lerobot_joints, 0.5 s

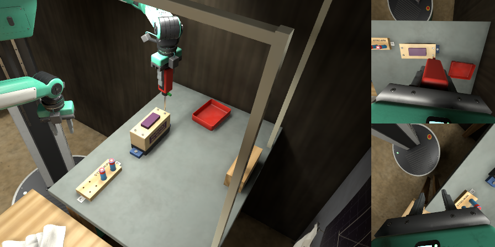R joints 67 -9 -124 104 -122 69 -41, 240 119 136, 0 0 -100, 21 98 0, 45. L joints -45 48 38 129 59 -98 32, 263 517 279, -2 -1 -100, -39 92 0, 42. Torso joints 931. Camera 1068 178 903, -63 34 -70, 43 90 6
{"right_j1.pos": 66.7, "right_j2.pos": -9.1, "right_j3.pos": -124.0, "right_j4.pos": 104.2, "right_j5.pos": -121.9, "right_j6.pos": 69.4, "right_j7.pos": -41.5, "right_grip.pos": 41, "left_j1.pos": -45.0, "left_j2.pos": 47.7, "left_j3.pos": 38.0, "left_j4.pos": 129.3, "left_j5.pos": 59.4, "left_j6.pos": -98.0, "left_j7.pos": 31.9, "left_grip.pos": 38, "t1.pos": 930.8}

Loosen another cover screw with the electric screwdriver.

{"right_j1.pos": 66.6, "right_j2.pos": -9.1, "right_j3.pos": -124.1, "right_j4.pos": 104.2, "right_j5.pos": -122.0, "right_j6.pos": 69.4, "right_j7.pos": -41.5, "right_grip.pos": 41, "left_j1.pos": -44.9, "left_j2.pos": 47.8, "left_j3.pos": 37.7, "left_j4.pos": 129.2, "left_j5.pos": 59.2, "left_j6.pos": -97.9, "left_j7.pos": 32.0, "left_grip.pos": 29, "t1.pos": 931.0}
